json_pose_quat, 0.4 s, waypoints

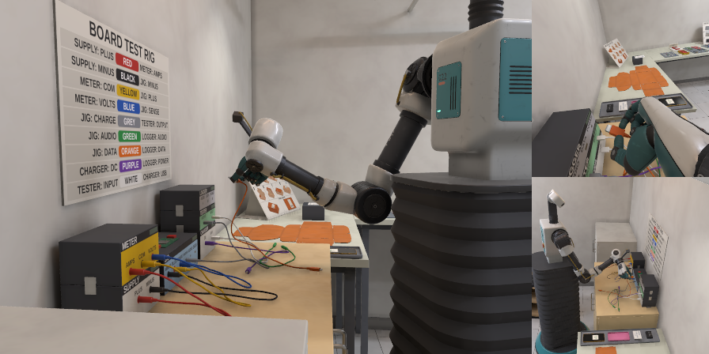R 464 -418 1080, 56 -41 -72, -59 -81 0, 4, tips 17 33 107, 18 59 109, 6 45 63, -10 43 56, -22 42 51. Base. Camera 604 843 1198, -18 -98 -8, -98 18 -1
{"arm": {"position": [0.464, -0.418, 1.080], "rotation": [0.116, 0.881, -0.287, 0.359], "gripper": 0.004, "thumb": [0.017, 0.033, 0.107], "index": [0.018, 0.059, 0.109], "middle": [0.006, 0.045, 0.063], "ring": [-0.010, 0.043, 0.056], "little": [-0.022, 0.042, 0.051]}, "base": [0.000, 0.000, 0.000]}

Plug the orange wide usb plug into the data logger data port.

{"arm": {"position": [0.488, -0.431, 1.026], "rotation": [0.042, 0.954, -0.164, 0.248], "gripper": 0.000, "thumb": [0.018, 0.042, 0.102], "index": [0.021, 0.049, 0.103], "ring": [-0.011, 0.043, 0.056], "little": [-0.021, 0.041, 0.051]}}
